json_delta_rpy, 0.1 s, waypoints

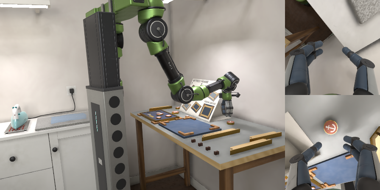R 605 -271 918, -1 1 -100, -55 -83 0, 56, tips 0 -37 145, 12 36 146, -12 35 146. L 180 676 944, 0 0 -100, -56 83 0, 50, tips 0 34 145, 12 -33 147, -12 -33 147. Base. Camera -621 -1159 1292, 54 83 -15, 83 -56 -6

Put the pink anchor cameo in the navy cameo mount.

{"right": {"position": {"x": 21.6, "y": -9.5, "z": -2.3}, "rotation": {"roll": -0.1, "pitch": -0.4, "yaw": -3.1}, "thumb": {"thumb_x": 0.0, "thumb_y": -0.3, "thumb_z": 0.0}, "index": {"index_x": 0.0, "index_y": 0.8, "index_z": 0.0}, "middle": {"middle_x": 0.0, "middle_y": 0.9, "middle_z": 0.0}}, "left": {"position": {"x": -0.2, "y": 0.7, "z": -0.5}, "rotation": {"roll": -0.1, "pitch": -0.1, "yaw": 0.6}, "thumb": {"thumb_x": 0.0, "thumb_y": 0.3, "thumb_z": 0.0}, "index": {"index_x": 0.0, "index_y": 0.2, "index_z": -0.2}, "middle": {"middle_x": 0.0, "middle_y": 0.2, "middle_z": -0.2}}, "base": {"forward": 0.2, "left": 0.6, "turn_left": 0.1}}
